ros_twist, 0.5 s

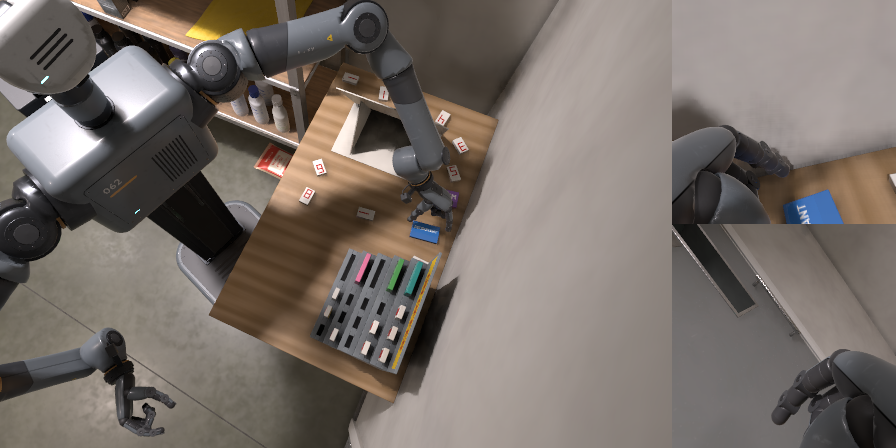R 420 -368 116, 87 44 -21, 47 -87 14, 23, tips 16 19 123, 26 74 125, 6 44 75, -13 40 67. L 553 449 48, 17 -30 -94, -83 -56 3, 63, tips 17 8 123, 28 -100 125, 6 -43 75, -13 -40 67. Base. Camera 614 0 1145, -21 22 -95, 72 69 0

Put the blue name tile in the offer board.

right_twist: {linear: {x: 0.000, y: 0.000, z: 0.000}, angular: {x: 0.00, y: 0.00, z: 0.00}}
right_gripper: {position: 0.024}
right_thumb: {thumb_x: 0.000, thumb_y: 0.000, thumb_z: 0.000}
right_index: {index_x: 0.000, index_y: 0.000, index_z: 0.000}
right_middle: {middle_x: 0.000, middle_y: 0.000, middle_z: 0.000}
right_ring: {ring_x: 0.000, ring_y: 0.000, ring_z: 0.000}
left_twist: {linear: {x: -0.001, y: -0.008, z: -0.035}, angular: {x: 0.01, y: -0.01, z: 0.01}}
left_gripper: {position: 0.063}
left_thumb: {thumb_x: 0.000, thumb_y: 0.000, thumb_z: 0.000}
left_index: {index_x: 0.000, index_y: 0.000, index_z: 0.000}
left_middle: {middle_x: 0.000, middle_y: 0.000, middle_z: 0.000}
left_ring: {ring_x: 0.000, ring_y: 0.000, ring_z: 0.000}
cmd_vel: {linear: {x: 0.000, y: 0.000}, angular: {z: 0.000}}
